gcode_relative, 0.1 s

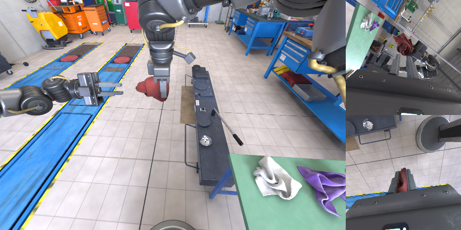R 531 33 1225, 0 0 -100, -100 0 0, 15. L 530 194 1241, 1 -100 0, 37 0 93, 17. Base. Head 0 45. Camera 132 0 1508, 71 0 -71, 0 -100 0

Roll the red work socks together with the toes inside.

T1 G91 G1 X0.0 Y0.0 Z0.0 A0.0 B0.0 C0.0 S13.3
